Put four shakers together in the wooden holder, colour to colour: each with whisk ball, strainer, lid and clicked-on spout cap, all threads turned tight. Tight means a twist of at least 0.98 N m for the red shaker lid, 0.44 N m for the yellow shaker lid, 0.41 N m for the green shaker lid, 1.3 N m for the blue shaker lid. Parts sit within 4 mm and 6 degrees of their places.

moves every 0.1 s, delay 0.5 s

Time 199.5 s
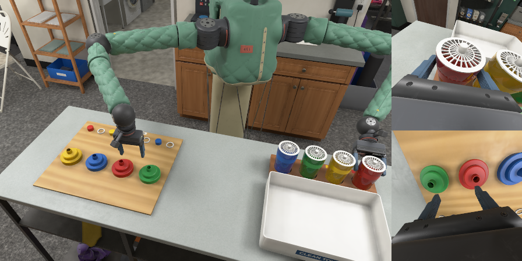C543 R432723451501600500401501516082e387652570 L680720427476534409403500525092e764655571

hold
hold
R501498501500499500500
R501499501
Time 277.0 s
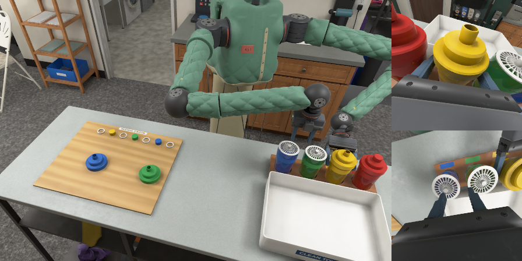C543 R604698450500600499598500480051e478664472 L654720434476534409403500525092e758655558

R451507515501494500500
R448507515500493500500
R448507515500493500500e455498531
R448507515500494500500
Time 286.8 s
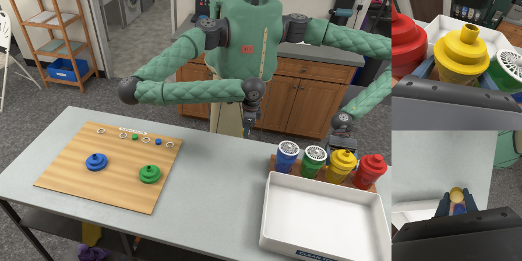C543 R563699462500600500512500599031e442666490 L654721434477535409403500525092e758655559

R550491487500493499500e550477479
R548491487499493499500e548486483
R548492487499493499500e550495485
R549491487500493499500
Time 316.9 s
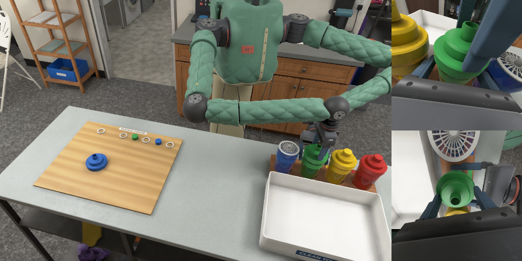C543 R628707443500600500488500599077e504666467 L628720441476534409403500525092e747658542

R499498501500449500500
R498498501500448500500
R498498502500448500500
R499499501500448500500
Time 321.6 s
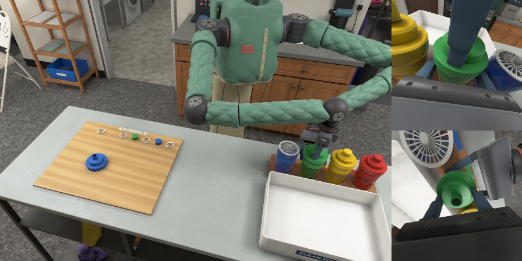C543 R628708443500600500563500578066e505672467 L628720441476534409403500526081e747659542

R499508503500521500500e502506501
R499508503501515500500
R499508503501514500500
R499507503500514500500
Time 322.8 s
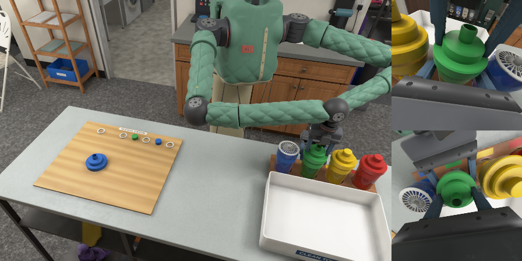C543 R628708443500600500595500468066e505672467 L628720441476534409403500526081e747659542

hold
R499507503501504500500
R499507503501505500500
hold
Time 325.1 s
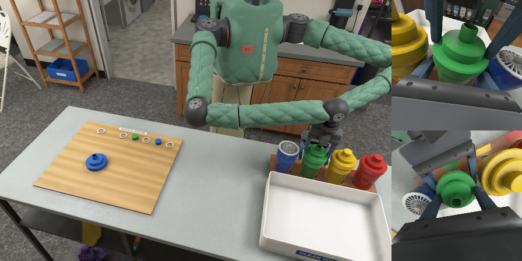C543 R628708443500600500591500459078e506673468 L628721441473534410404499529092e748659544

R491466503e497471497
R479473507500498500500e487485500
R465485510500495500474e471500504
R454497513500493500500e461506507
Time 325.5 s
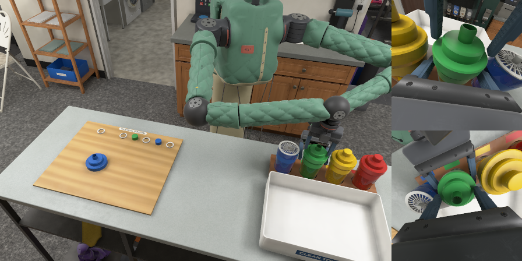C543 R628704444500600500591500459078e505669467 L628720441473533410404500529092e748658544

R450506515500492500500
R448509515500492500500
R448509516500492500500
R449509516501492500500
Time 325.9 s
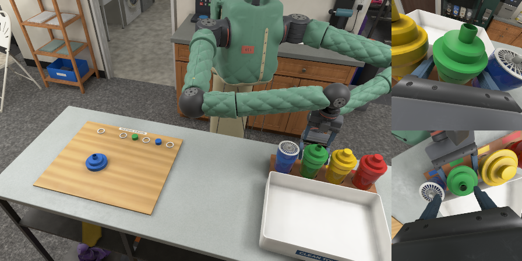C543 R620693446500600500593500463078e497660467 L628720441473533410404499529092e748658543

R448509516501491500500
R448509515500491500500
R449509515500492500500
R447510515501492501500
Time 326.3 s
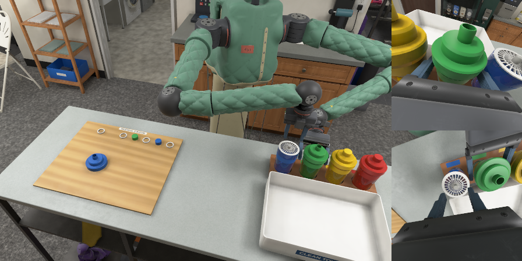C543 R597696452500600499597500474052e475663473 L627720441473534410404500529092e748658544

R449509515501492501500
R448509515500491500500e456500531
R448509516500491500500e456500534
R448509516500491500500e456499537 L500498501
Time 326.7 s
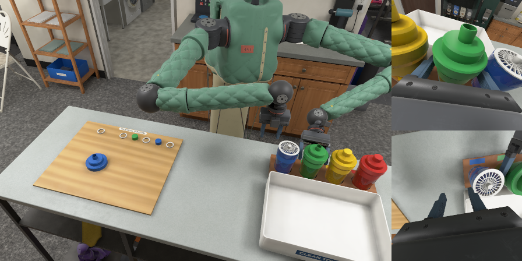C543 R575701459501600499599499487052e452666483 L627720441473533410404500529092e748658544

R450509515500492500500
R448509516500492501500
R450509516500492500500
R450509515500491500500
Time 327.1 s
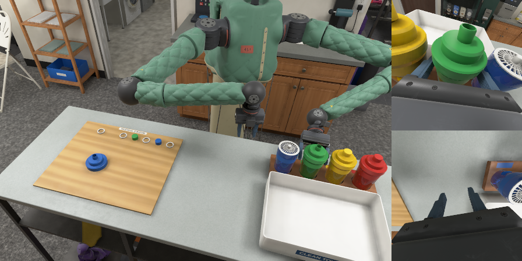C543 R552706465500600500600500500052e431666498 L627720441473534410404500529092e748659544

R449509515500491501500
R449509515500492501500
R450508516500492500500
R450508516500492500500
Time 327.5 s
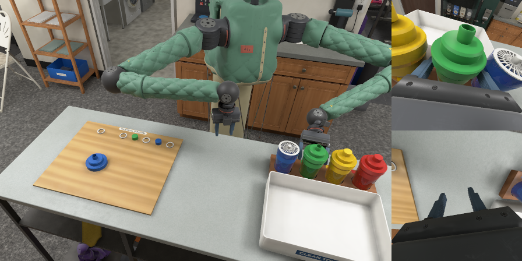C543 R530710472500600499599500513052e412664518 L627720441473534410404500529092e748658544

R450509516500491500500
R450509515500491500500
R451508515500492501500
R450508515500492501500
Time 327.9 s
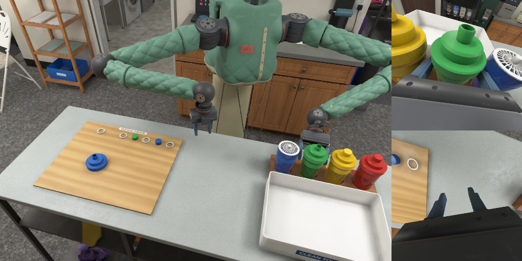C543 R507715478500600500597500526052e397660541 L627720441473534410404500529092e748659544

R451509515500492500500
R449509516500492500500e492485545
R450508516500491500500e495488542
R450508515500491501500
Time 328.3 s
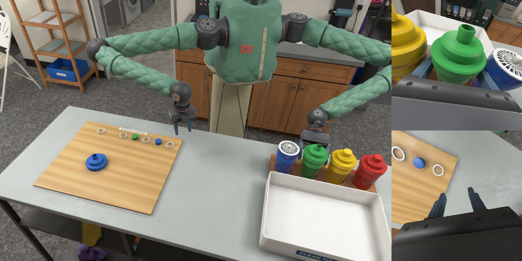C543 R484719485500600500592500538052e388653566 L627720441473534410404500529092e748659544

R450509515500492501500
R450509516500492500500
R452508515500492500500e501490530
R457509514500493501500
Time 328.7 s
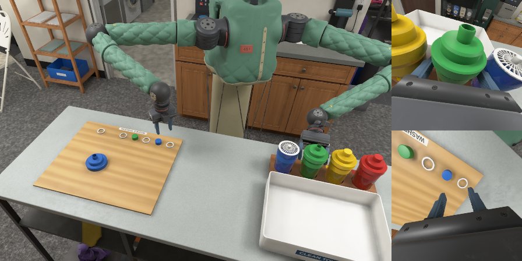C543 R462724491501600500587500550052e384645589 L627720441473534410404500529092e748659544

R465509511500495501500
R477509507500497500500
R487509505
R495505503
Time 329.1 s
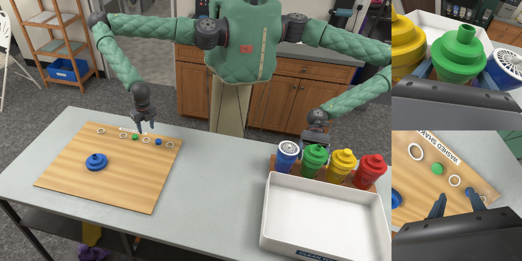C543 R440728498501600500580500561052e384638606 L627720441473534410404500529092e748659544

hold
hold
hold
hold
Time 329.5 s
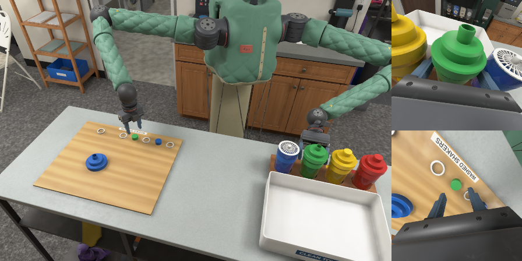C543 R429733501501600500576499565052e385635612 L627720441473534410404500529092e748659544

R501498501 L501499501500499500500
R503498501 L502499501500496500500
hold
L502499502
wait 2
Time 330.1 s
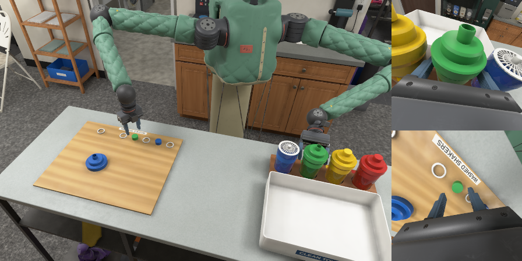C543 R428734501500600500576500565052e385635612 L627720441473534410404500528092e748659543

R501505501
R501514501
R500520501
R500522501
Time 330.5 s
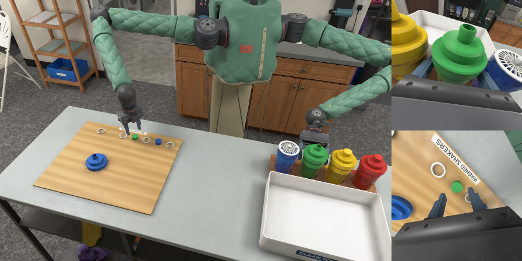C543 R429734501500600500576500565052e385635612 L628720441476534409403500525092e748659543

R501518501
R501511502
R501504502e499507494
hold
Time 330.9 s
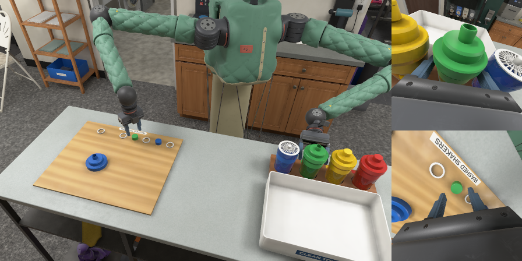C543 R429738501500600500576500565052e384635609 L628720441476534409403500525092e748659543

hold
hold
R501499501500500500460
R501499501500500500460
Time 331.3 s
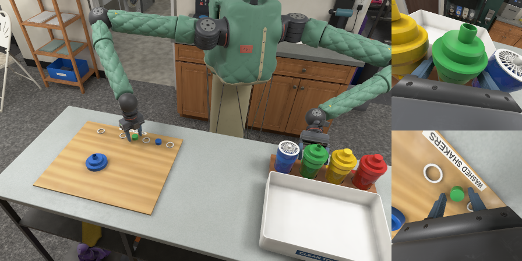C543 R429745501500600500576500564052e384636607 L628720441476534409403500525092e748659543

R501498501500500500460
R501498501500500500460
hold
hold
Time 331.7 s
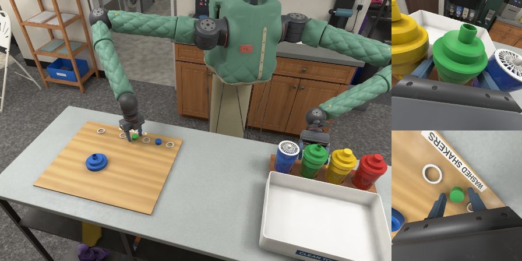C543 R429745501500600500576500564052e384637607 L628720441476534409403500525092e748659543

R501493501
R501483501
R506471500
R513460498
R523456495500499501500
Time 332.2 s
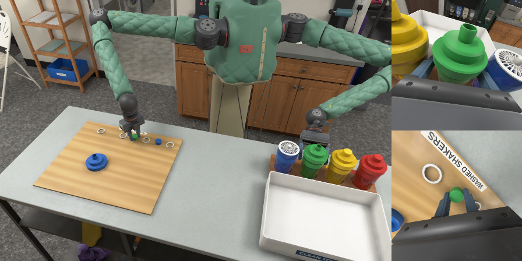C543 R429745501500600500576499564031e384637607 L628720441476534409403500525092e748659543

R533461492500498500500e498510484
R541466489500496500500e497515475
R544474488500493500500 L500499500
R548480487500491500500
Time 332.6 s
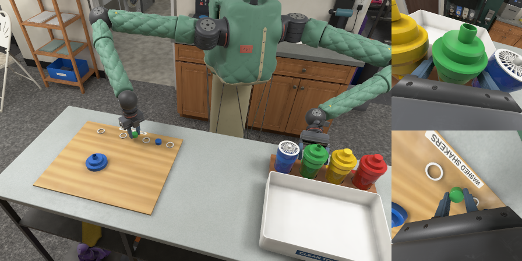C543 R431737501500600500576500565031e384635610 L628720441476534409403500525092e748659543

R549485487500492500500
R552487487500492500500
R552488487500492500500
R551489487500492499500
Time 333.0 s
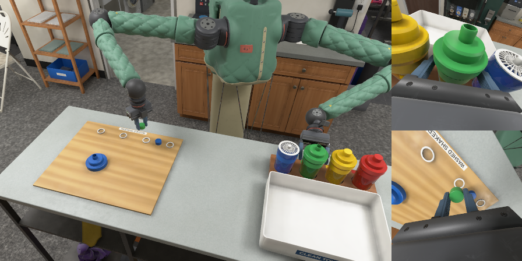C543 R445721496500600500573500568031e384640602 L628720441476534409403500525092e748659543

R551490487500491499500
R551490487500491500500
R552490487499492500500
R551490487500492500500e522518439
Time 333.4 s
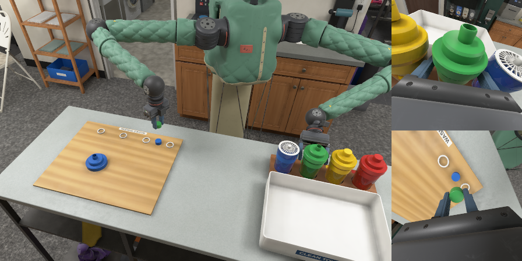C543 R467715490499600500564500577031e384646582 L628720441476534409403500525092e748659543

R552490487500492500500e527515437
R552489487500492500500
R552490487500491500500
R552490487500491499500
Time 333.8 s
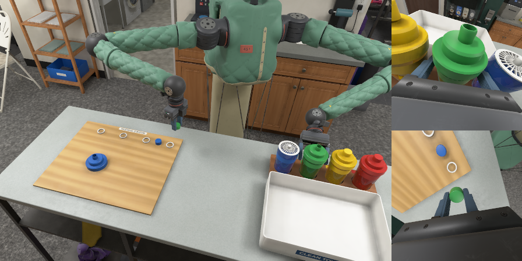C543 R489711484500600500553500585031e390655558 L628720441476534409403500525092e748659543

R551490487499492499500
R551489487499492500500e541509447
R551490487500492500500e543505449
R552490487500492500500
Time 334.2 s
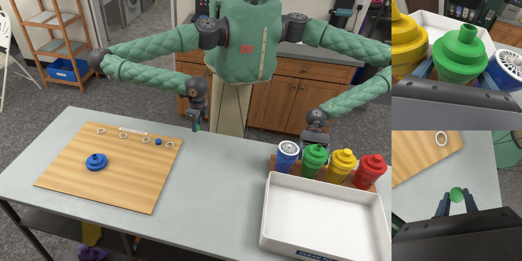C543 R511707477500600500542500591031e402661532 L628720441476534409403500525092e748659543

R552489487499492500500
R551489488499492500500
R551490488500492500500
R550490487500491499500
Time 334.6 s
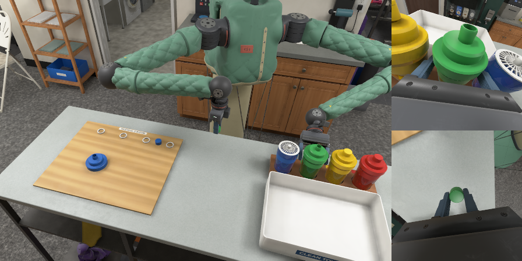C543 R533704470500600500531500595031e418664511 L628720441476534409403500525092e748659543

R551490487500491499500
R550490487499492500500e550497470
R550490487499492500500e552494472
R550490487500492500500
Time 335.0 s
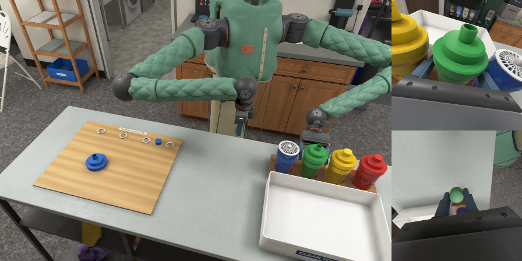C543 R556700464500600500519500598031e438665492 L628720441476534409403500525092e748659543

R550489487500492499500e550488478
R550490487499492499500e547478481
R550491486499492499500e549482483
R548493487499492500500
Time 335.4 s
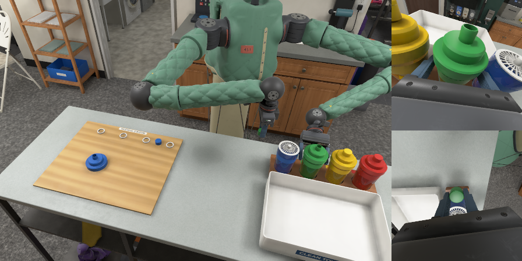C543 R578696458500600500506500600031e459663479 L628720441476534409403500525092e748659543

R549495487500492500500
R545498488500493499500
R539502489
R526505493
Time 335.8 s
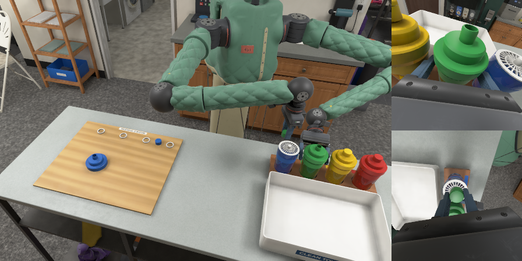C543 R601692451500600500493500600031e481655471 L628720441476534409403500525092e748659543

R514508496
R504507499499500500500
R500503501
hold
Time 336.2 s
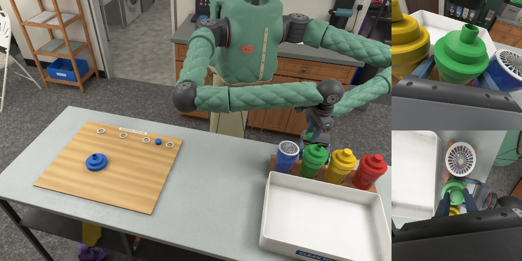C543 R622691445500600501482499598031e501654466 L628720441476534409403499525092e748659543

hold
hold
hold
R498499501 L498498501
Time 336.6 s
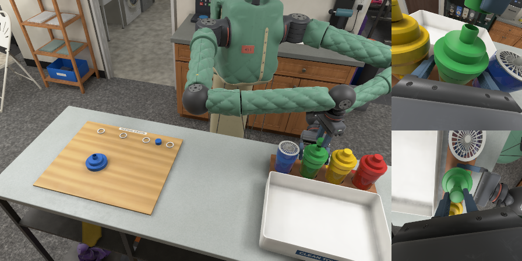C543 R628695443500600500482500598031e505656466 L628720441476534409403500525092e748659543

R496499501 L497498500
hold
hold
hold
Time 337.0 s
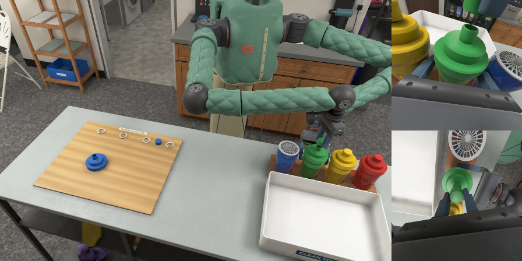C543 R628695443500600500482500598031e505656466 L628720441476534409403500525092e748659543

hold
hold
L498499501
hold
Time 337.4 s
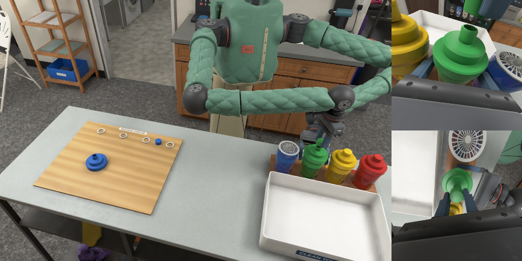C543 R628695443500600500482500598031e504656466 L628720441476534409403500525092e747659542

hold
hold
hold
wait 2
R500506501
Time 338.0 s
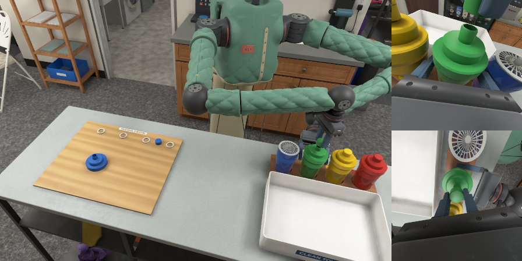C543 R628695443500600500482500598031e504656466 L628720441476534409403500525092e747659542

R501513502
R500515502
R499512502
R499510501
R499509501
R499509501
R499512501
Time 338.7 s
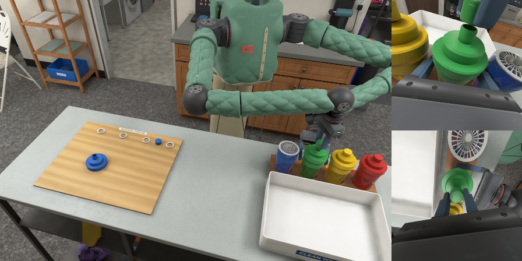C543 R628699443500600500482500598031e505658466 L628720441476534409403500525092e747659542

R499513501
hold
hold
hold
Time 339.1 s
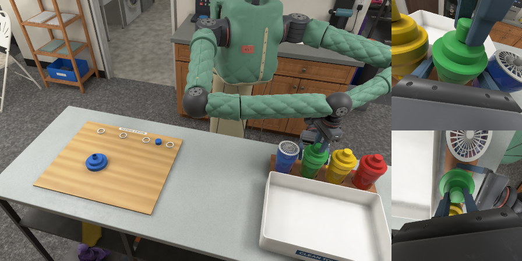C543 R628702443500600500482500598031e505660466 L627720441476533409403500525092e747659542

R498504501 L499498501
R498499501500500500514
hold
R499498502
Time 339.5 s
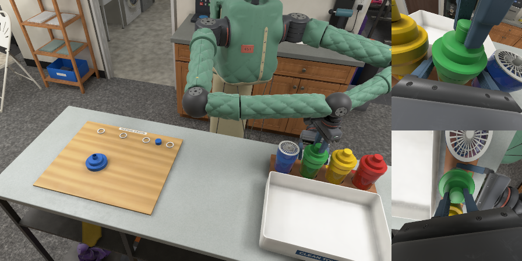C543 R628703443500600500482500598031e505660466 L627720441476534409403500525092e747659542

hold
R498494502 L499497504
R498487501 L501495509
R498478501 L503493516
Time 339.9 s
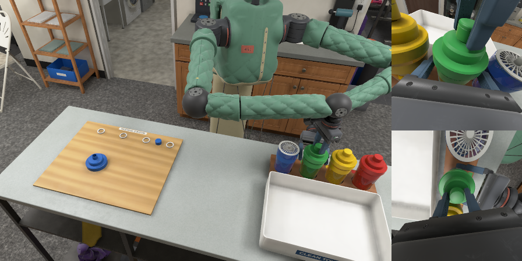C543 R628704443500600500483500598045e505660466 L628721441476534409403499525092e747659542

R492473502 L506490523
R484472502500500500537 L506488528
R468481503500497500500 L505488529
R455492503500495500500 L501489528e506495511
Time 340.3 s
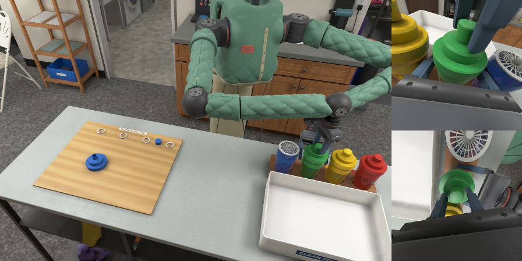C543 R628701443500600500482500598045e504659466 L628720443476534409403500525092e748659544

R447501503501494500500 L490491524e500496500
R445505503501493500500 L477494519e491502486
R445508503500493500500 L464498515
R447508504500493500500 L457499511
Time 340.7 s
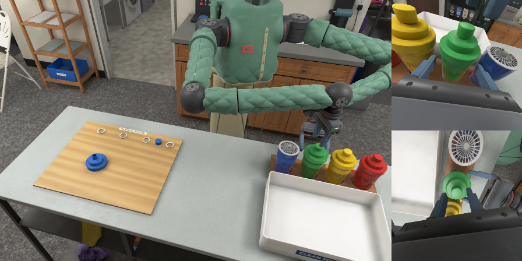C543 R621691444500600499481501598051e498654467 L631715454476534409403499525092e753657551

R447507505500493500500 L458500508
R445506505500493500500 L463501504
R446505505500493500500 L473503496
R447506505501493501500 L483505487
